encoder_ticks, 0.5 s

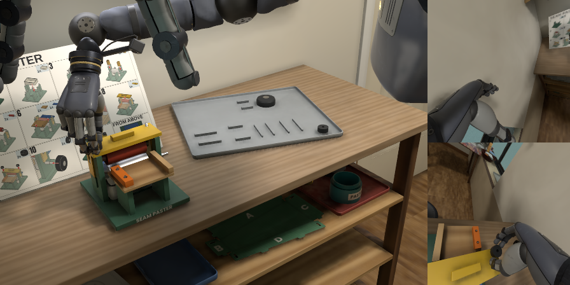R joints 64 15 -61 43 93 -74 -75, 637 -86 152, 0 0 -100, -3 100 0, 29, tips 15 24 124, 24 68 126, 6 68 126, -10 40 66, -21 40 59. L joints 10 83 36 112 87 -101 18, 396 463 515, 0 0 -100, -100 0 0, 96, tips 15 12 123, 21 -106 124, 4 -106 125, -13 -107 122, -28 -104 102. Torso joints 812. Base. Camera 282 738 619, 12 -87 -48, -99 -12 -4
2778,2219,1359,2541,3104,1202,1195,29,15,24,124,24,68,126,6,68,126,-10,40,66,-21,40,59,2164,2988,2460,3324,3042,899,2253,96,15,12,123,21,-106,124,4,-106,125,-13,-107,122,-28,-104,102,812,0,0,2048

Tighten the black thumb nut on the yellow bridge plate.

2770,2228,1363,2558,3101,1217,1219,7,15,30,124,24,62,126,7,62,126,-10,40,65,-21,39,60,2164,2988,2460,3324,3042,899,2253,96,15,12,123,21,-106,124,4,-106,125,-13,-107,122,-28,-104,102,812,0,0,2048
